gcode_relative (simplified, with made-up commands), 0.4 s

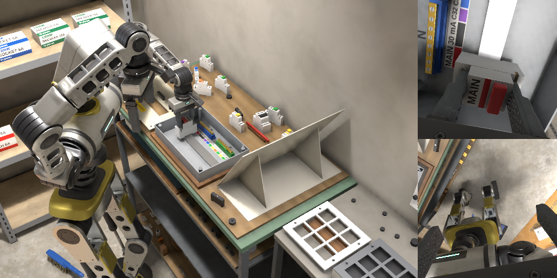R 297 -167 533, 0 0 -100, 0 -100 0, 110. L 262 342 92, 0 0 -100, -72 -70 0, 44. Base. Camera 664 -1083 1281, -16 74 -66, 98 19 -3

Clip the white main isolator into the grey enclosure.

T2 G91 G1 X-0.3 Y0.4 Z-19.5 A0.1 B-0.5 C-0.1 S34.3
